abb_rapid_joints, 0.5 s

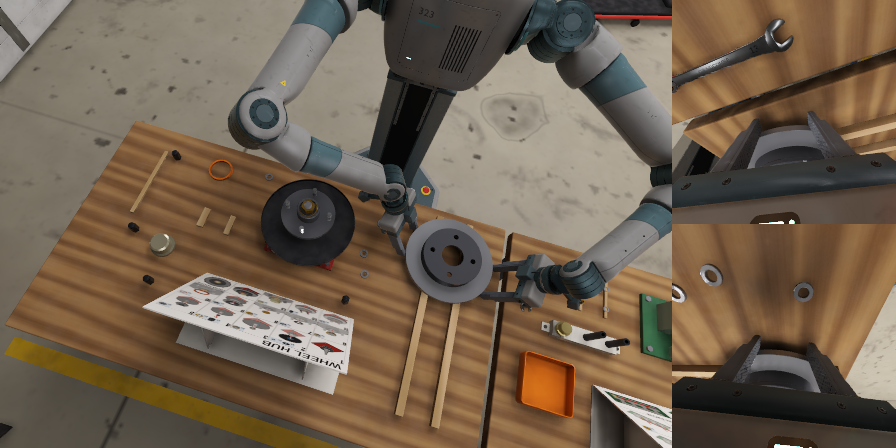R joints 86 14 -120 114 -123 42 36, 472 84 17, 8 41 -91, -98 20 0, 80. L joints 58 63 -78 99 98 -67 106, 525 337 18, -9 -41 -91, 98 -21 0, 80. Torso joints 802. Base. Camera 932 -59 1044, -39 -6 -92, -29 95 6
T_ROB_R: MoveAbsJ [86.0,14.5,-120.0,113.7,-123.5,42.2,35.9], vmax, fine, tool0;
T_ROB_R: g_MoveTo 79.6;
T_ROB_L: MoveAbsJ [58.4,63.1,-78.2,98.7,97.7,-67.1,106.4], vmax, fine, tool0;
T_ROB_L: g_MoveTo 79.7;
Set_torso [801.9];
Set_base [0.0,0.0,0.0];

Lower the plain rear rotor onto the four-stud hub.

T_ROB_R: MoveAbsJ [88.6,13.9,-118.9,114.9,-120.9,42.7,36.2], vmax, fine, tool0;
T_ROB_R: g_MoveTo 79.4;
T_ROB_L: MoveAbsJ [60.2,63.8,-77.5,102.0,98.0,-68.5,109.7], vmax, fine, tool0;
Set_torso [803.0];
Set_base [0.1,-0.1,0.0];
